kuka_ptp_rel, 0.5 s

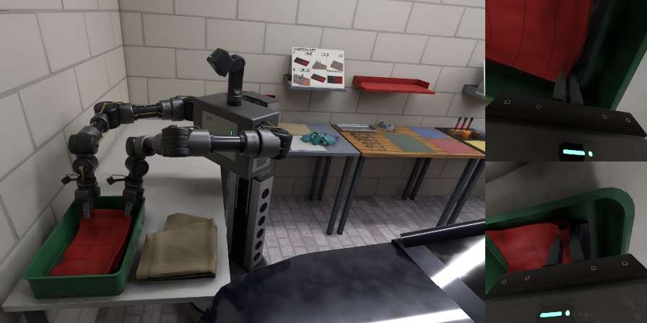R joints 90 28 -99 79 -69 -2 2, 634 -212 868, 17 13 -98, -63 -75 -21, 14. L joints 99 -21 -115 76 -68 -3 -33, 517 -116 870, 30 1 -95, -63 -75 -21, 4. Torso joints 707. Base. Camera 909 821 1626, -67 -58 -46, -68 73 7

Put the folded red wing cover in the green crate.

R: PTP_REL {A1 0.07, A2 0.02, A3 0.06, A4 0.17, A5 -0.13, A6 0.01, A7 0.18}
R: GRIP(53.7)
L: PTP_REL {A1 -0.02, A2 -0.01, A3 -0.04, A4 0.11, A5 -0.07, A6 -0.10, A7 0.18}
L: GRIP(44.4)
